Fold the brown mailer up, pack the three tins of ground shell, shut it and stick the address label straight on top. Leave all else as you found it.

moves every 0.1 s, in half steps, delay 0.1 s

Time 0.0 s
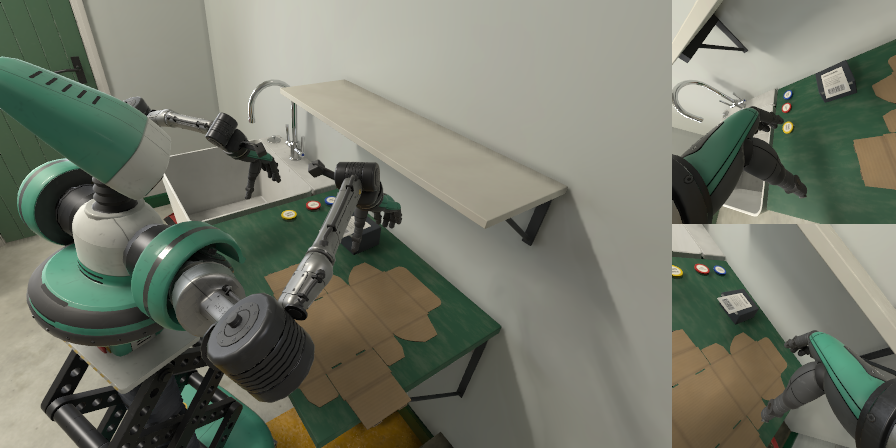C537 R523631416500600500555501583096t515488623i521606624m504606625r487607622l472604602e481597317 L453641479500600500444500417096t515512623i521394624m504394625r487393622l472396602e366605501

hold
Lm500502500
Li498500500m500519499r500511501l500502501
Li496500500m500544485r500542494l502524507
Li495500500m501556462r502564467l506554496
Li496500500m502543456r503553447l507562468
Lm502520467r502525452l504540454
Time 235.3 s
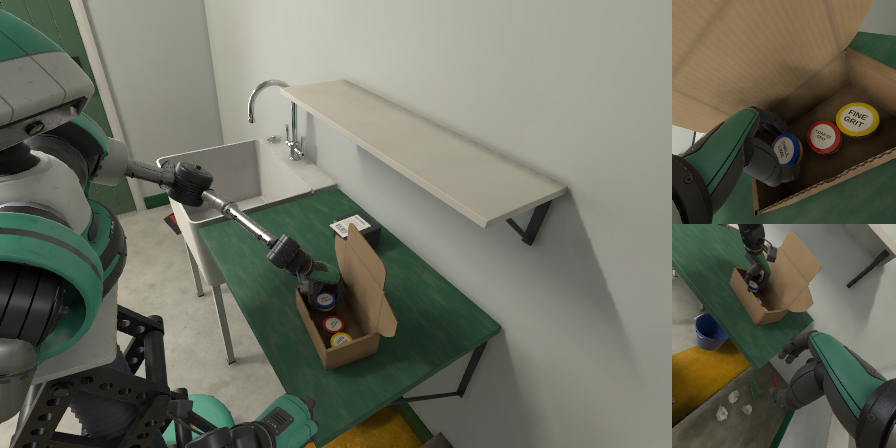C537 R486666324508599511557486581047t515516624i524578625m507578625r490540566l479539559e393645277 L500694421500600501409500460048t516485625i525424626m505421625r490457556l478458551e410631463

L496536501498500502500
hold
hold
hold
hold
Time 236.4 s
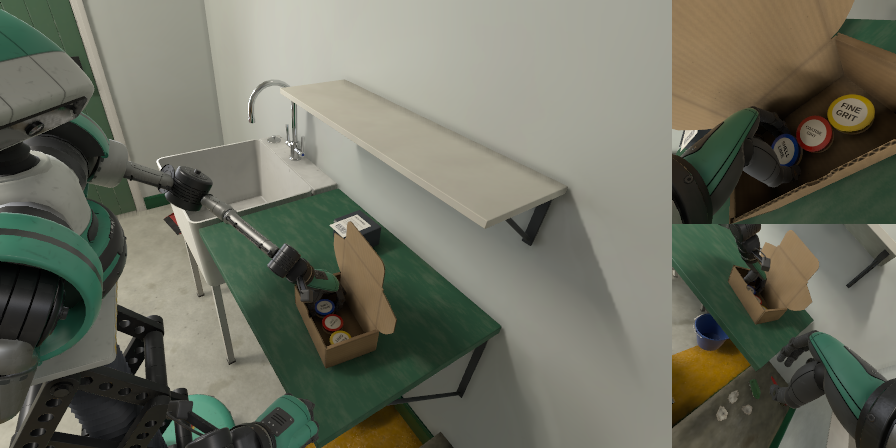C537 R486666324508599511557486581035t515520624i524570625m507570625r490540566l479539559e393645277 L500699421500600500408500460050t516488625i525424626m505421625r490457556l478458551e409633461

Rt500504500 Lt500502500i500497500m500497500
Rt500502500i499499500m500499500 Lt500506500i500492500m500494500r500502503l500501503
Rt501511498i499495499m499496499r500500499l500500499 Lt500504500m501496500r500503504l500502504
Rt500503499i500499500m500499500r499500500l500501500 Li499495500r500501505l501502508
Rt500510498i500496499m500495499r500500498l500500499 Lt499500500r500501503l501502507
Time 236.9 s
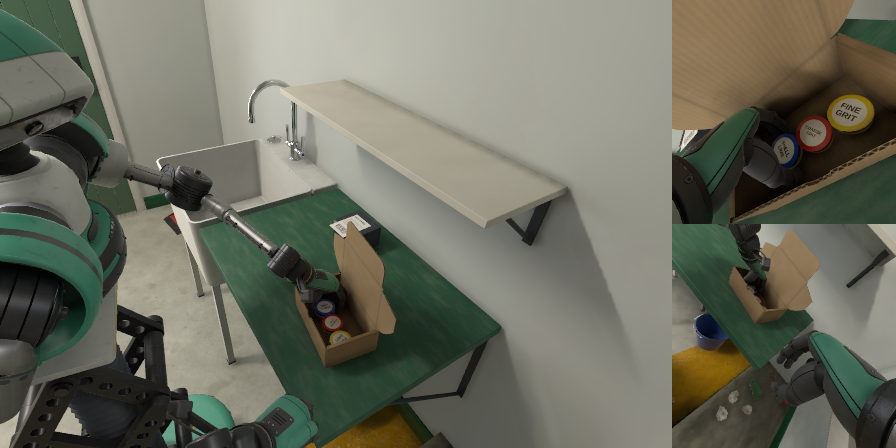C537 R486666324508599512557486581027t515526624i523567625m506568625r490540566l479539559e393645277 L500699421500600500408500460062t516492625i525416626m505415625r490459558l478459553e409633461

Rt499496501i500502501m500502501r500500501l500500501 Lr500500502l500500507
Ri500502501 Lr500500502l500500506
Lr500500502
Lr500500502
R516492518504500501500 L500488500r500500502l501500502
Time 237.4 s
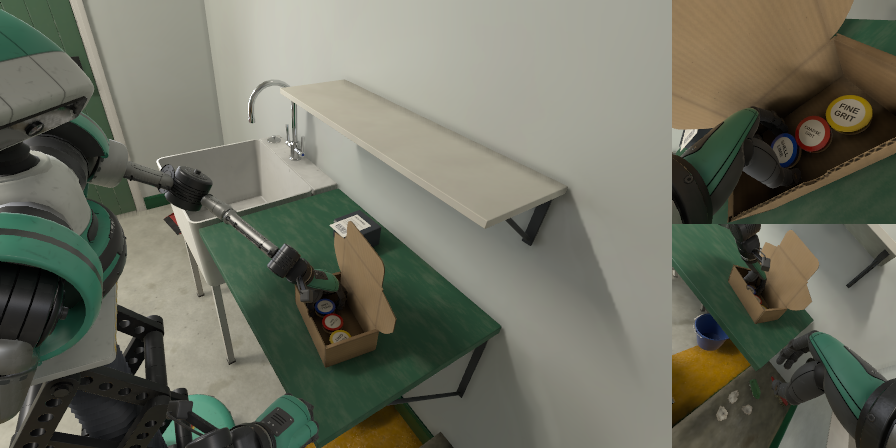C537 R486666324508599512557486581026t515526624i524567626m506568625r490540566l478539560e393645277 L500699421500600500408500460063t515492625i524414626m506414625r490459563l479461563e409634461

R546478550512500502500 L500468500r500500502l500499501
R571466576518500500500 L500448500500500498500l500500499
R576462586522500501500 L500434500502500496500l500500498
R569460588522502503500 L494422497503500492500l500500496e501476524
R561458589522502503500 L491410495506500487500l501501497
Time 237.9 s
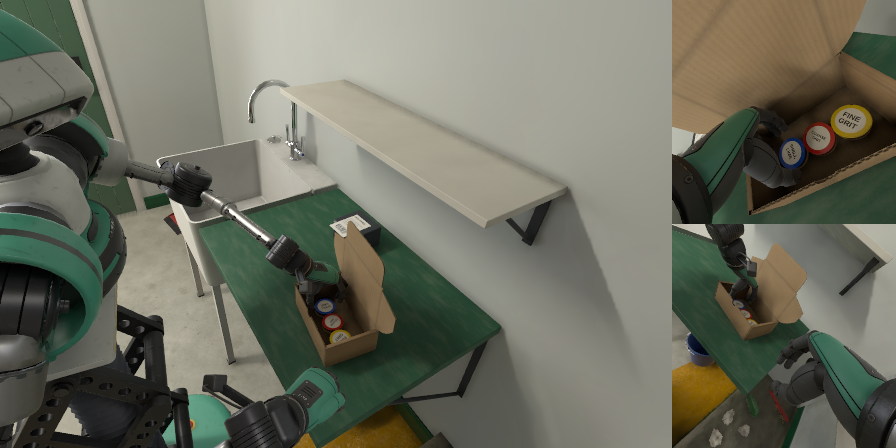C537 R497661337507597522557478579026t515526624i524567626m506568625r490540566l478539560e409647277 L500691421502600501408502460063t515492625i524414626m506414625r490459565l479461563e409631464

R555456590520504503500 L484418500512518485500l500500498
R551454591520504503500e573510546 L482446512521552495500
R545454590520504503500 L481474524526576501500
R541452592520504503500 L480488528524584505500
R530450595520508503500 L481496526520584505500e462452558
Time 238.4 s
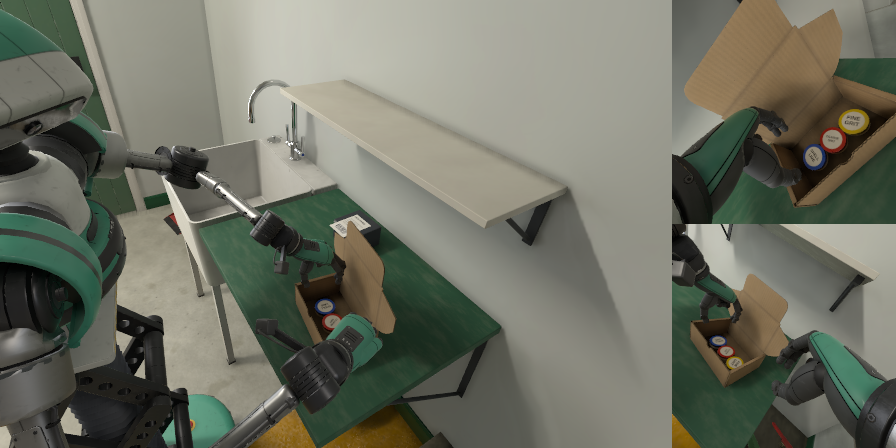C537 R511650360504592538560467573026t515526624i524567626m506568625r490540566l478539560e430649287 L497674423511599512401512489063t515492625i524414626m506414625r490459566l478461560e405623474

R519442601522516505500 L483496524516584504500e467448550
R506436608523524509500 L483502522512584504500e475448539
R500432611523530511500 L485506520508584501500e482450530
R497438602521532513500 L487512521506580499500e493450519
R503452583517530512500 L491516521504572497500
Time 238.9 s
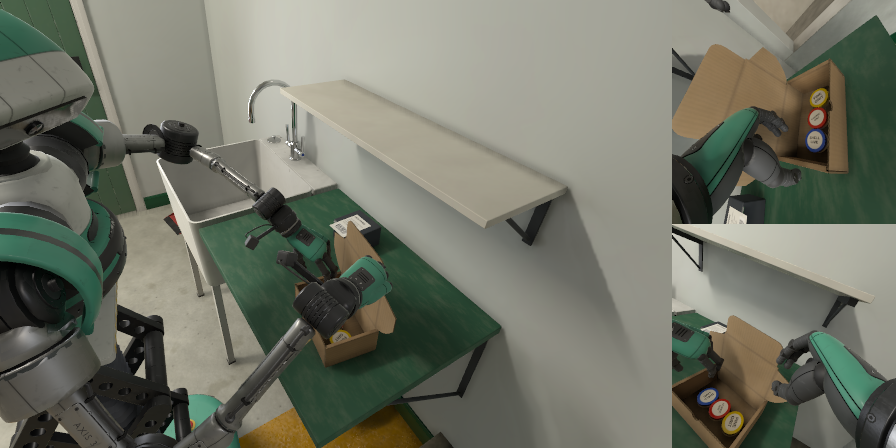C537 R516635386506585553572460557026t515526624i524567626m506568625r490540566l478539560e442651302 L493674429519597515420507560063t515492625i524414626m506414625r490459566l478461560e398611486

R512462566513526512500 L496516518502566496500
R532488552504518519500 L497516510500548498500
R555516545492510527500 L500506502498526500500
R555526529488506527500
R530516514 L500500500
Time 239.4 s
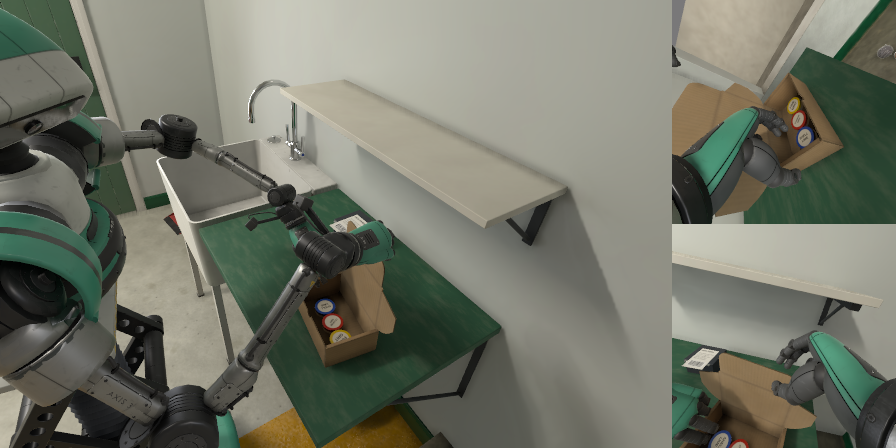C537 R522629403504582556587469539026t515526624i524567626m506568625r490540566l478539560e450649320 L491677432527596506456507590063t515492625i524414626m506414625r490459566l478461560e398609486

hold
hold
hold
hold
R502504500 L502504502m500501500
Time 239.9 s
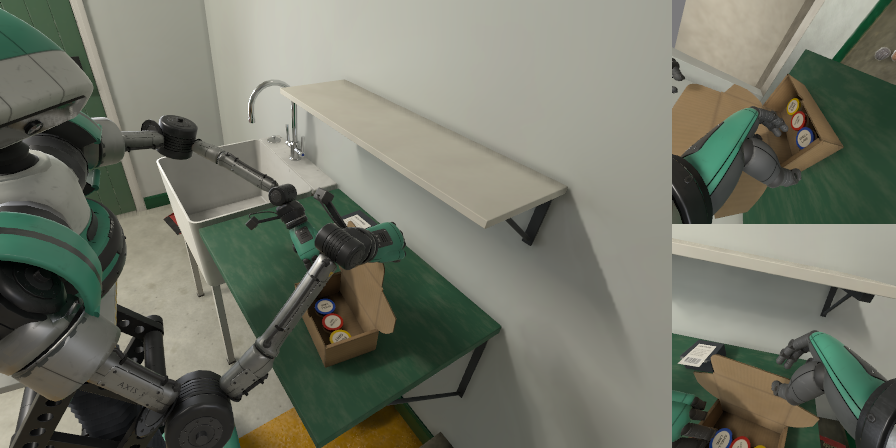C537 R525631405499584554589476539026t515526624i524567626m506568625r490540566l478539560e453647323 L491677432526596505457507590063t515492625i524414626m506414625r490459566l478461560e398610486

R501518508 L499526510t500495500i500505500m500506500
R500534514 L496548516t500489500i500511500m500512500
R498540514 L494562513t500489500i500511500m500512500
R499536506500500502500 L497564506t500489500i500512500m500512500
R502528502499500504500 L500556500t500490500i500511500m500505500
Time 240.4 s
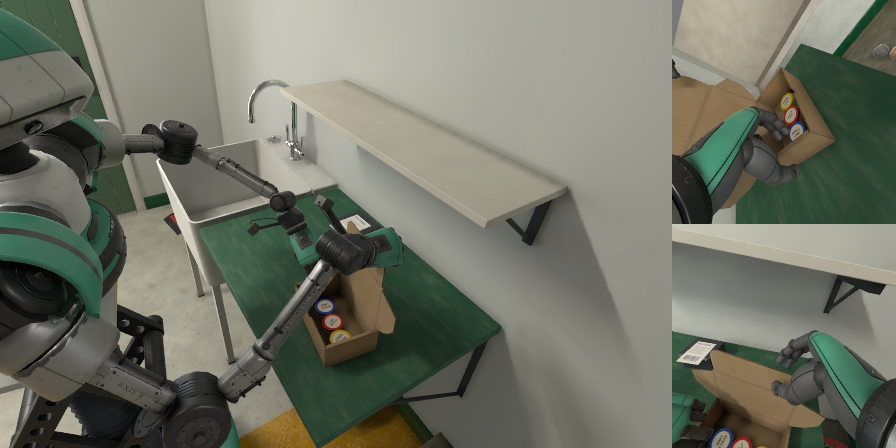C537 R525636407499584554589476539026t515526624i524567626m506568625r490540566l478539560e451648323 L491685434526596505457507590045t515484625i524423626m506425626r490459566l478461560e397614485

R502522500497500506500 L500542498t500491500i500506500m500505500e507518489
L500522500t500496500i500505500m500504500e504504497
Lt500500499m500501500
R500498500 L498506502502500500500t500495499i500504499m500503499l501500499
Lt500498500i500501500m500501500
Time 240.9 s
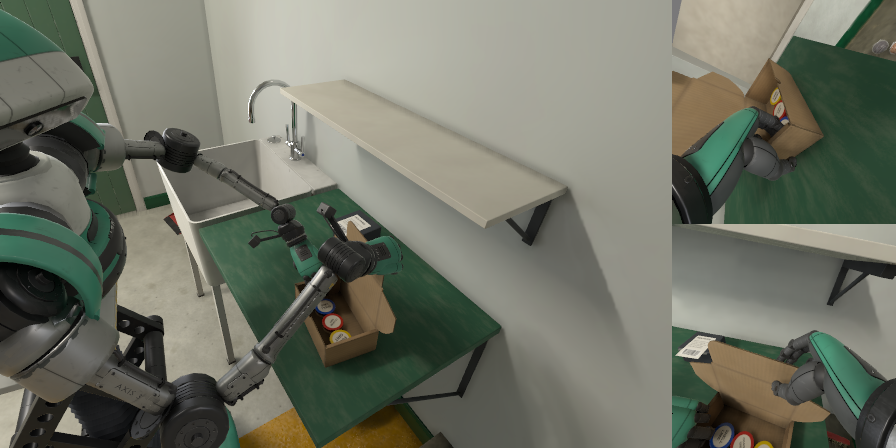C537 R525641407497585553590479539026t515526624i524567626m506568625r490540566l478539560e451649323 L491694434527596505457507590026t515474625i524434626m506433626r490459565l478461560e398617483

Lr500501502
Li500499500
Rt500506500i500494500m500495500 Lt500496500i500506500m500505500
Lt500495500r500500501
Ri500494500m500495500 Lt500495500m500506500
Rt500505500i500494500m500495500 Lt500495500i500501500m500506500
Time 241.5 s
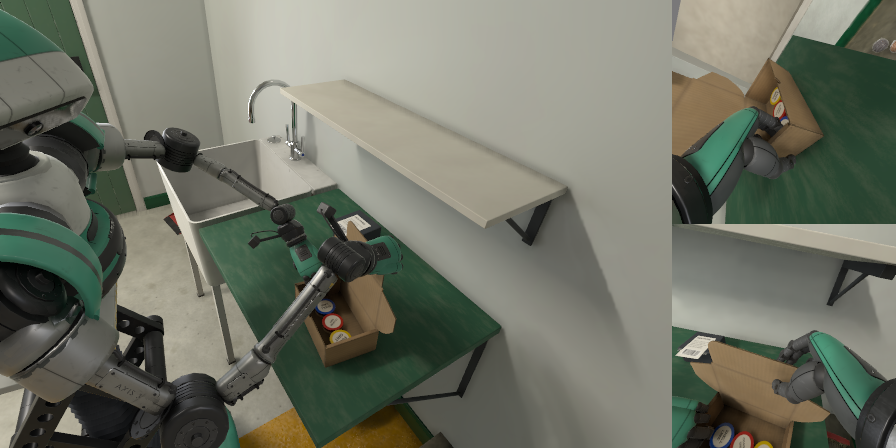C537 R525641407497585553590479539019t515530624i524563626m506564625r490540566l478539560e451649323 L491694434527596506457507590016t515469624i524439626m506437626r490460565l479461559e398617483

Rt500504500i500494500m500495500 Lt500495500m500500499
Rt500504500i500494500m500495500 Lt500495500m500499499
Rt500504500i500493500m500495500 Lt500495500m500499499
Rt500504500i500493500m500495500 Lt500495500
Rt500505500m500495500 Lt500495500
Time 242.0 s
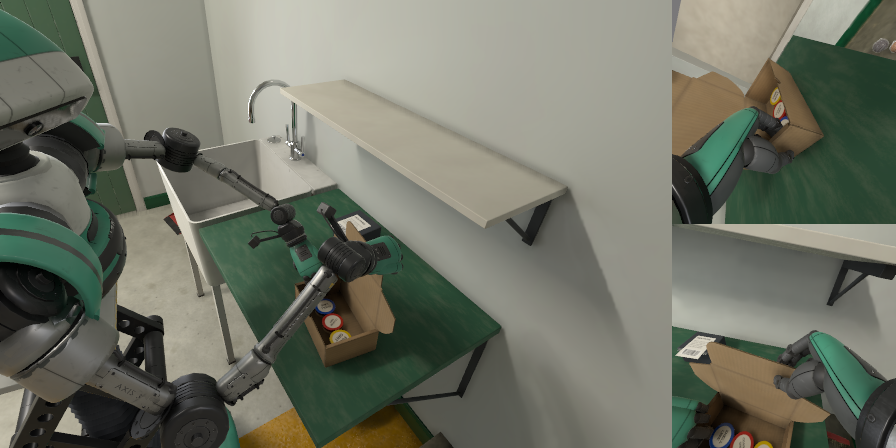C537 R525641407497585553590479539005t515536624i524555626m506557626r490540566l478539560e451649323 L491694434527596506457507590009t515462625i524439626m506438625r490460565l479461559e398617483

Rt500501500 Lt500494498i499505499m500503499
Rt501512495i498492497m500495497r500500499l501500499 Lt502483492i498511496m500509496r500499498l500500498
Rt503525489i496487494m499491494r500500497l501500497 Lt504472486i497517494m499514494r500500497
Rt504534483i495484492m499488492 Lt504470484i497517493m499514493l500500497
Rt504533484m499491494r500500497 Lr500500497
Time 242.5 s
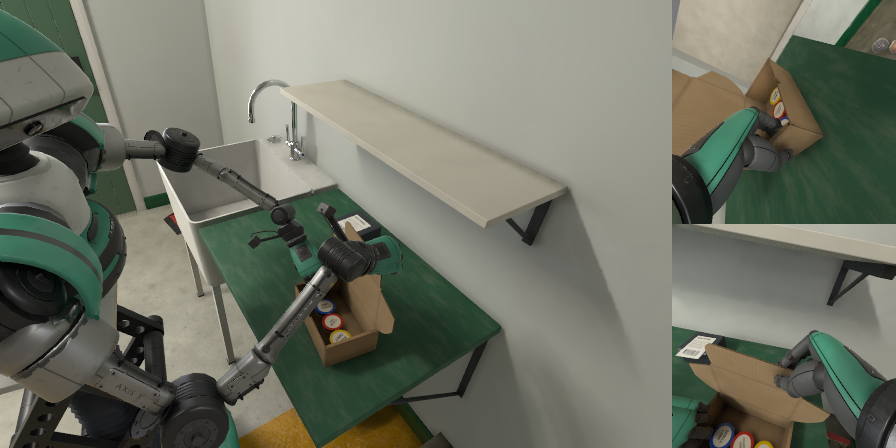C537 R525641407497585553590479539000t515537624i524550626m506550624r490540565l479539559e451649323 L491694434527596506457507590004t515460624i524441625m506440624r490459564l479461558e399617483

Rt505534483m500491495r500500497l501500497 Ll501499498
Rt504533484 Lr500500497l501499498
R500500500505500493500r500500497 L498506502r500500497l501499498
R496502498511500477500t504533484r500500497l500500498 L498510502
R492502497515500466500 L498512502m499513494r499499497l500500498
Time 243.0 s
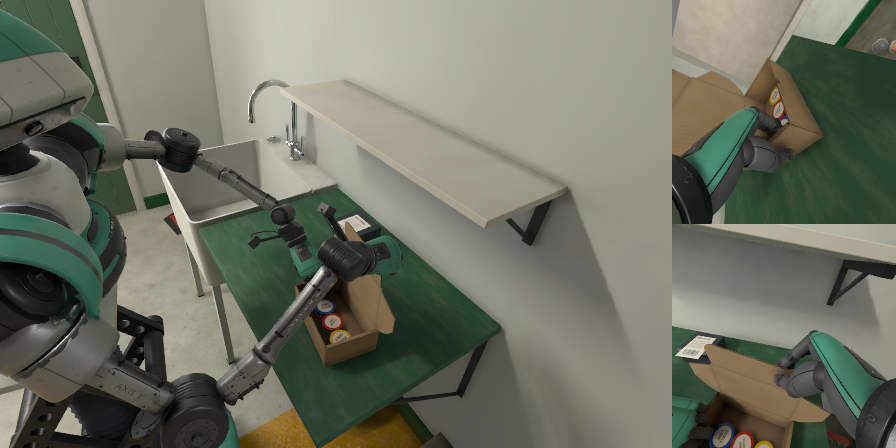C537 R525641407498585553590478539000t515537624i525549625m508549623r490540561l480539555e450650323 L491694434527596506457507590003t515459624i524441625m506440624r490459560l479460554e399617483

R491504495515500464500
R491504495517500464500r500501498l500501498 L498512502
R489504494517500462500 Lr500499498l500499498
R487506492517500460500
R485506492517500460500m497493496r499501499l500501499
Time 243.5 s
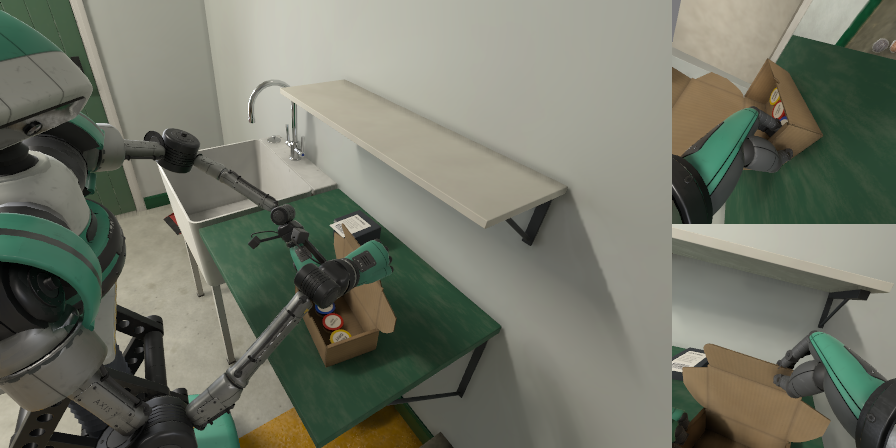C537 R523641406521574564579448534000t516536625i525549625m508549623r491541558l479540552e438656316 L491694434527596506457507590003t515459624i523441625m506440624r490458557l479460552e399618483

R487506492517500462500
R489506494517500462500
R489508494517500462500r500502499l500501499
R489508493519500460500
R487508492519500460500
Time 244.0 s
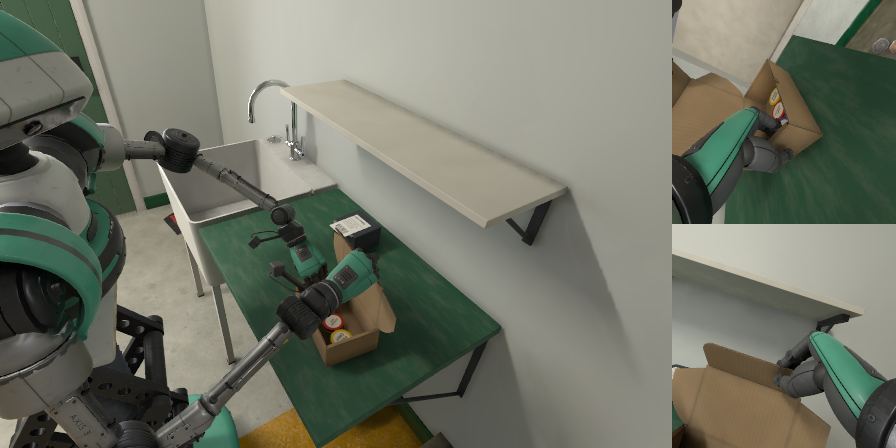C537 R520643405542555572558423525000t516536625i525549625m504548623r490542556l478541551e428659308 L491694434527596506457507590003t515459624i523441625m506440624r490457556l479459551e399618483

R485510490519500460500
R485512490517500460500t503535483m501495497
R487514492517500460500
R487516492519500460500e522486489
R487518492519498460500e522490499
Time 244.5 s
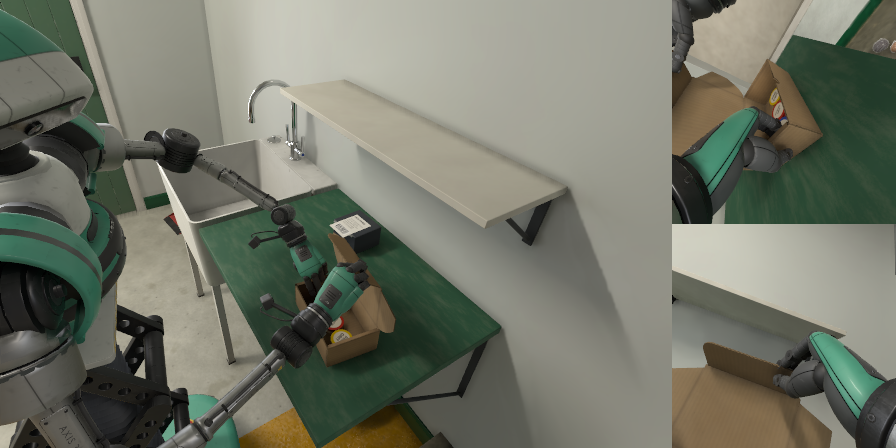C537 R516646403556529578530406513000t516536625i525550625m506548623r490543556l478542550e428656299 L491694434527596506457507590003t515459624i523441625m506440624r490457556l479459551e398618483

R487520492517498462500e521496511
R491522495515500466500e518502520
R494518497511500475500e516502520
Re510500513
hold
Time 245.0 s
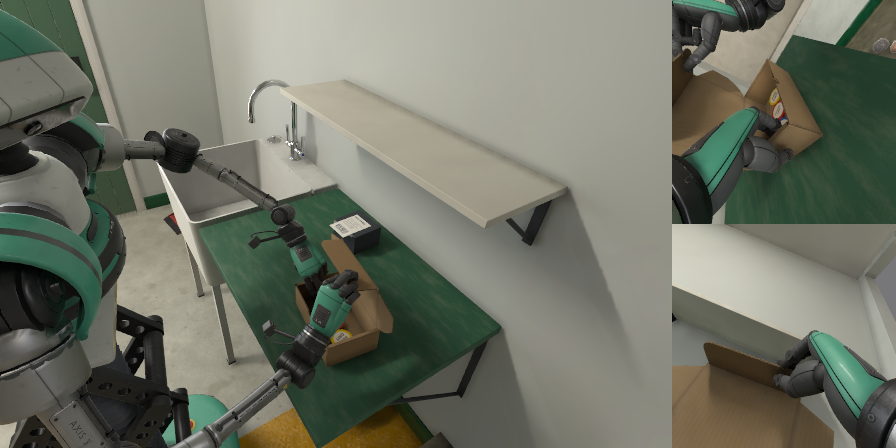C537 R513650402560501580501400501000t516536625i525549625m506549623r490543556l478542550e432656302 L491694434527596506457507590003t515459624i523441625m506440624r490457556l479459551e399618483

hold
hold
R497512496t501519493i497493497m500497498
R493524491t500499500i500501500m500499500
R493536491500500498500i500501500m500501500
R499544496t499496500i499499500
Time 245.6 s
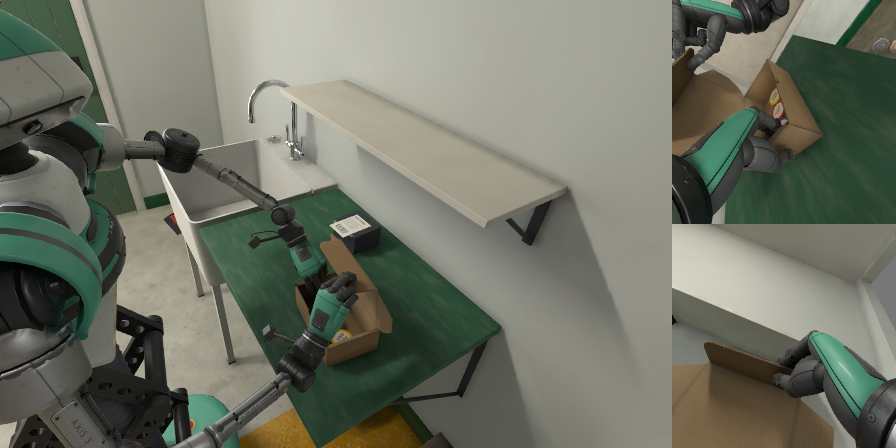C537 R512652401560500580500400500000t517538624i525552626m507551624r490543556l478542550e432656302 L491694434527596506457507590003t515459624i523441625m506440624r490457556l479459551e399618483

R502548500t500496500i499500500m499500498 Li497517493l500499500
R506546503t500496500i499500500m499499498
R510544503t500493500i499506498m499505498r500499504l500499503
R512542504t499489500i498515498m500511499
R515540506t499487500i498522497m499515498r500498507l501498506
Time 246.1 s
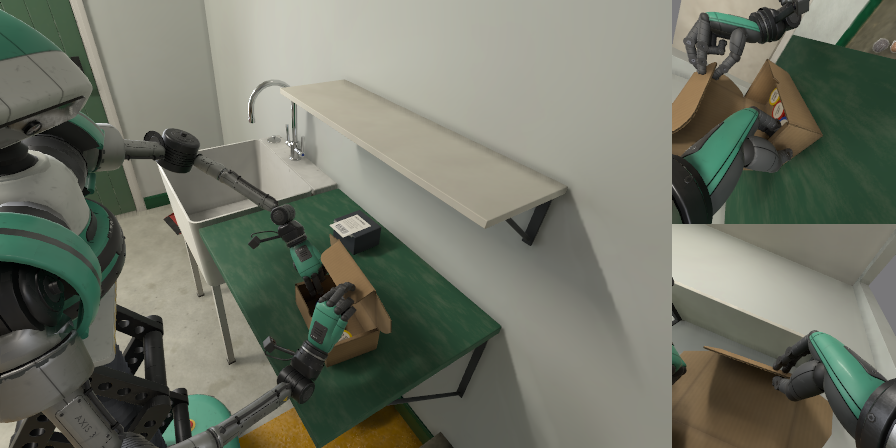C537 R512661401560499580499400499011t516532624i525555627m507561626r490543556l478542551e432657305 L491694434527596506457507590003t514459624i523441625m506440624r490457556l478458551e399618483

R515532506t499492500i499520496m499511497l500499503
R501502494t500497500i498515497m499505497r500500503
R483470478i500503500m499498498r500500502l500500502
R472454464i501495503m499495499r500500502
R473454456i501492503m500493500r500499503
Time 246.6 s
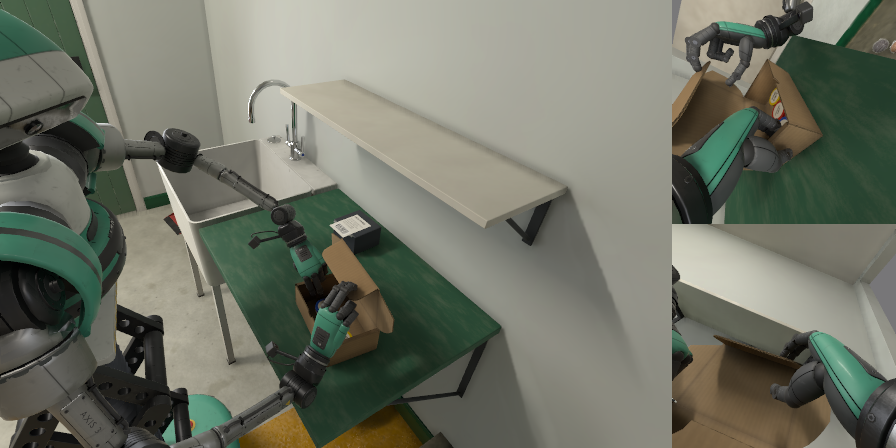C537 R512663400560500580499400500045t515521624i522581622m506581624r490541563l478540556e432656305 L491694434527596505457507590003t514459624i523441625m506440624r490457556l478458551e398618483

R475464446i501493502m500493500l500500502
R477476443i500495500m501495501
R485488462i500498500m501497501
R496496485l501499501
Rm500500501
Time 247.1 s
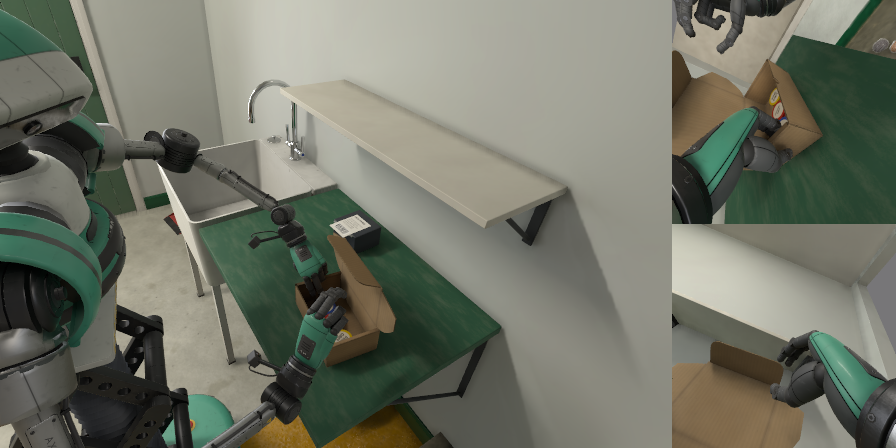C537 R506655387560500580500400500035t515521624i524572625m506572624r490540566l478540559e426653290 L491694434527596506457507590003t514459624i523441625m506440624r490457556l478458551e398618483

hold
R502500502
R526502483499492522500t500498500i500502500m500502500 L500508502t502485494i499509497m500506498
R573508451498478562500 L502502502t500501500i500501500m500501500
R604512431500470593500i500502500 L504500502i500499500m500499500
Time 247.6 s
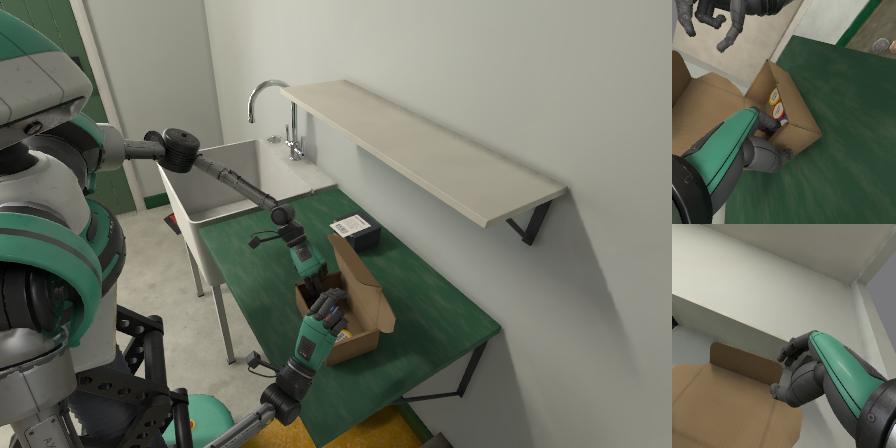C537 R509655385556506582510401501037t515521624i524572625m506573625r490540566l479539560e429649286 L491694434527596506457507590004t514460624i523441625m506440624r490457556l478458551e399618483

R609514433499468601500 Lt500501500i500498500m500499500
R595514450500470597500 Lt500501500i500498500m500498500
R585514463499474589500 Lt500502500i500497500m500497500
R572514471500480581500 L500484500t500512500i500492500m500490500r500502503l500502503
R563512478501486571500 L500456500t500518500i500487500m500485500r500503504l500501503
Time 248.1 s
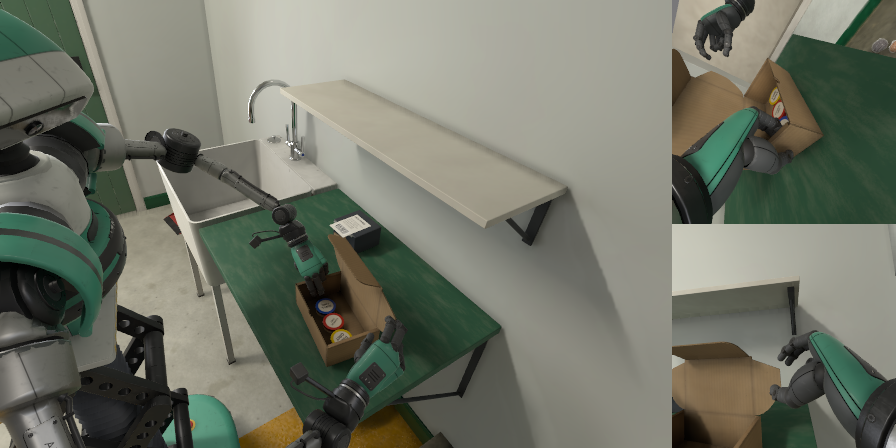C537 R530660373517535592574434512039t515520624i524574625m506574625r490540566l479539560e445630276 L492694434526596506457506590010t514462624i523438626m506437625r490457556l478458551e399618483

R550510484500490561500 L498434504i500490499m500488500r500501505l501502506
R539510493502492551500 L491428509498498498500m501495500r500501503l500500504
R529508498501496540500 L478438529485496494500i501498500m501501500
R518506502502500531500 L466452564460498485500r500500502l500500502
R507502511501506520500 L461470580448494481500r500500502
